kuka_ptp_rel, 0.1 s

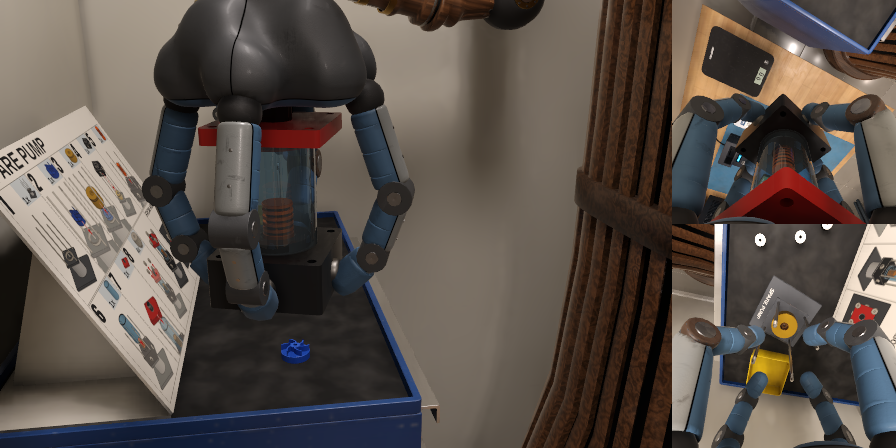R joints -6 -6 -2 111 0 -104 41, 479 -179 191, 0 0 -100, 84 -54 0, 66, tips 0 -43 179, 42 0 179, 0 42 179, -42 0 179. L joints 94 49 -113 111 44 -88 99, 480 410 228, 0 0 -100, -31 -95 0, 65, tips 0 41 179, 42 0 178, 0 -44 178, -43 0 178. Torso joints 844. Base. Camera 490 804 382, -11 -94 -31, -99 13 -2

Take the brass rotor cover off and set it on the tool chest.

R: PTP_REL {A1 0.06, A2 -0.12, A3 0.02, A4 -2.80, A5 0.00, A6 2.92, A7 -0.08}
R: GRIP(65.9)
L: GRIP(50.2)
